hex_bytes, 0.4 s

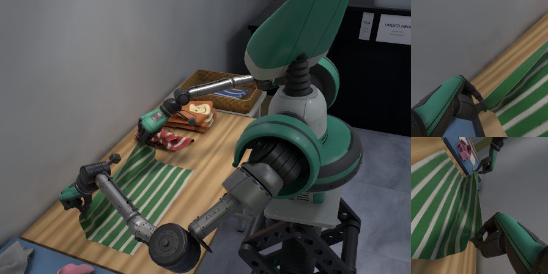R -252 860 1300, -45 87 17, -64 -18 -75, 0, tips 16 42 122, 16 56 124, 7 45 63, -10 43 56, -22 42 51. L -397 864 934, -1 100 1, 88 1 -48, 0, tips 15 -42 123, 16 -55 125, 7 -45 63, -11 -43 56, -22 -41 51. Base. Camera 978, -1 55 84, 100 3 0

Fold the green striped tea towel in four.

9AA75472879D71180AFFF8008008008008008008008008008008008008008008008409E9841800800800FFF800800800800800800800800800800800800800800800800800800
